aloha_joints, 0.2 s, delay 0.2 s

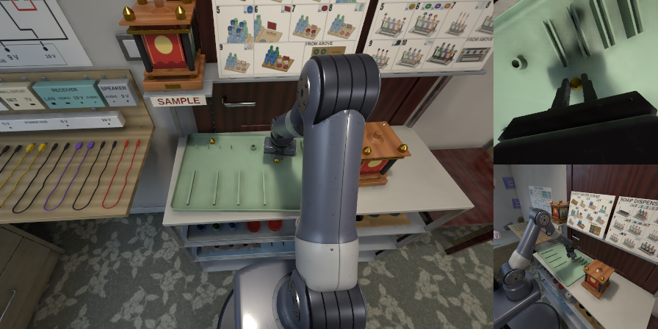R joints -1 43 92 -6 30 17, 562 -4 36, 26 -5 -97, -20 -98 0, 24. Torso joints 492. Base. Camera 17 149 691, 62 -4 -78, -6 -100 0
[-0.014, 0.759, 1.600, -0.105, 0.527, 0.296, 0.22, 0.492, 0.000, 0.000, 0.000]

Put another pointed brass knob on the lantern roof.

[0.116, 0.751, 1.606, -0.044, 0.522, 0.117, 0.00, 0.492, 0.000, 0.000, 0.000]
